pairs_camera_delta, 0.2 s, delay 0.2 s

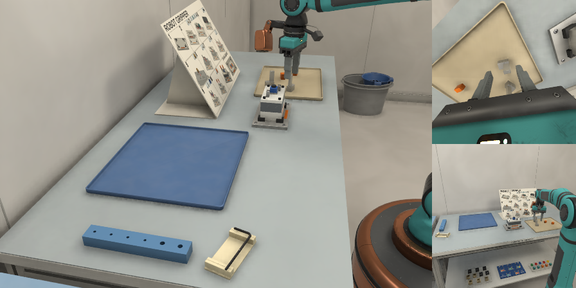R 247 -234 1298, 2 88 48, -54 41 -73, 51. Camera 495, -2 -87 -48

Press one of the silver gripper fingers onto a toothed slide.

position x=+1 y=+37 z=+21 rotation rx=+0.4 ry=-0.2 rz=-0.3
